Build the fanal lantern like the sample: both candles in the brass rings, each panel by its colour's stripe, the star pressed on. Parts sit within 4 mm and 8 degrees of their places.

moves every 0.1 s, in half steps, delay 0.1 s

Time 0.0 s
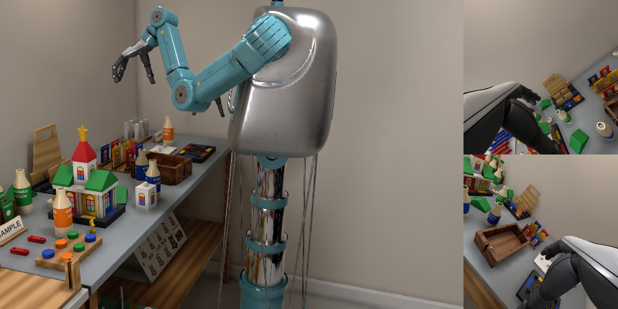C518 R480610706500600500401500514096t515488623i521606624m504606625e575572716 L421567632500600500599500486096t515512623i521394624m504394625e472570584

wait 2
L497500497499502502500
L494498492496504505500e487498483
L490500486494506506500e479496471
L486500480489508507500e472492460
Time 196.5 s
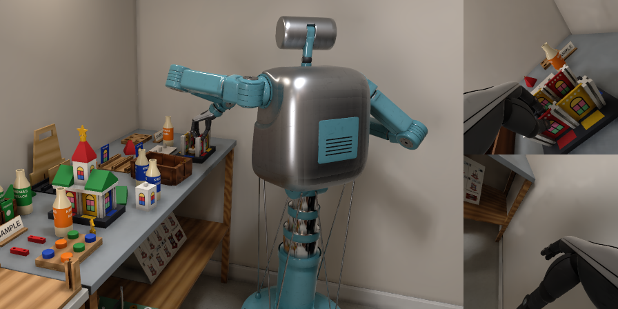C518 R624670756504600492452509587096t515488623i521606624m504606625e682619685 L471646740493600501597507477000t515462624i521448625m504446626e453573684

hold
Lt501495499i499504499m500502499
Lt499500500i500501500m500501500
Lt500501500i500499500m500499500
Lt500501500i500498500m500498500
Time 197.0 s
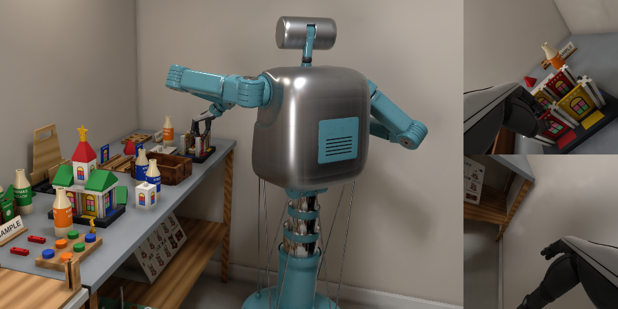C518 R624670756504600492452509587096t515488623i521606624m504606625e682619685 L471646740493600501597507477001t515462624i521447626m504446626e453573684

Lt500502500i500497500m500497500
Lt500503500i500497500m500497500
Lt500508500i500490500m500491500
Lt501507500i500490500m500491500
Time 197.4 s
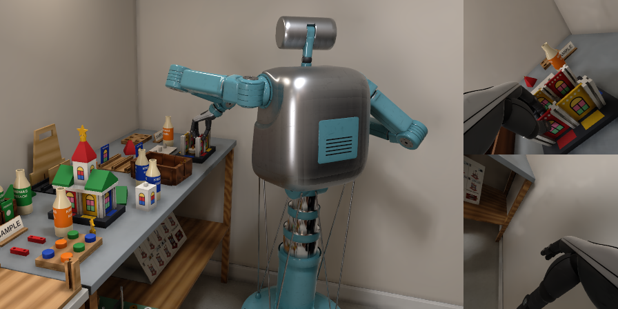C518 R624670756504600492452509587096t515488623i521606624m504606625e682619685 L471646740493600501597507477007t514465624i521444626m504443626e453573684

hold
hold
hold
hold
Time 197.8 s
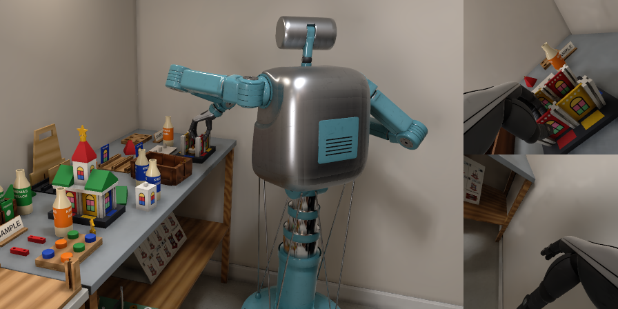C518 R624670756504600492452509587096t515488623i521606624m504606625e682619685 L471646740493600501597507477022t515472624i521435626m504435626e453573684

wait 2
L500492500
L500482500
L494464498
L483444494e488462474
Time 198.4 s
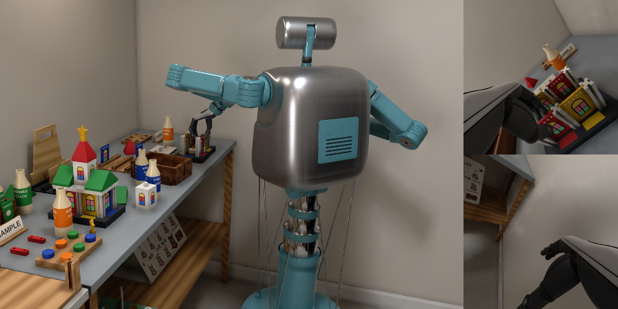C518 R624670756504600492452509587096t515488623i521606624m504606625e682619685 L470642740493600501597507477022t515472624i521435626m504435626e452571683

L461438484501502498500
L434448472499504496500
L414466463
L403480461499504496500
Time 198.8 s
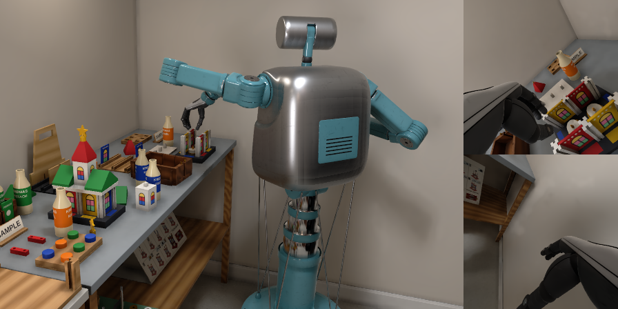C518 R624670756504600492452509587096t515488623i521606624m504606625e682619685 L458631735495600501597505476022t515472624i521435626m504435626e446565669

L402490460498504495500e477500411
L402496459498504495500e483502411
L402500459499504496500e490510422
L400504460499504496500
